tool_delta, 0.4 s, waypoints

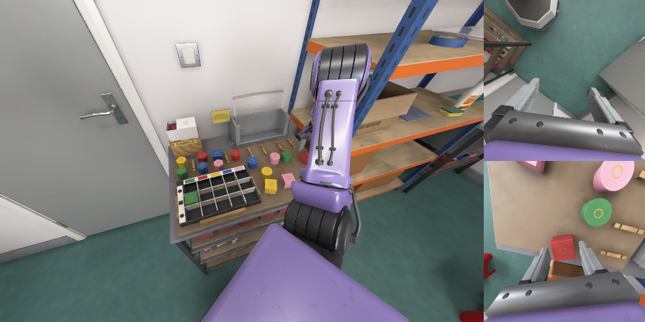R 313 529 567, 0 100 -1, -68 0 73, 56. L -548 279 -149, 0 100 0, -64 0 -77, 94. Base. Head -50 47. Camera 1380, 0 73 69, 100 0 0

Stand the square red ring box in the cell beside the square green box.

R485496509500499503500 L500501500 B500500500
